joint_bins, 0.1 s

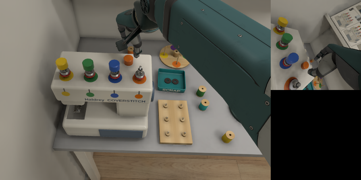R joints 23 15 85 41 -11, 612 -227 291, -1 -12 -99, 97 -25 2, 23, tips 15 21 125, 15 74 126, 6 43 74. Torso joints 470. Base. Camera 317 71 687, 38 -43 -82, -71 -71 4

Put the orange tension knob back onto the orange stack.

128 128 130 126 128 61 128 128 128 128 128 128 128 128 128 128 128 128 128
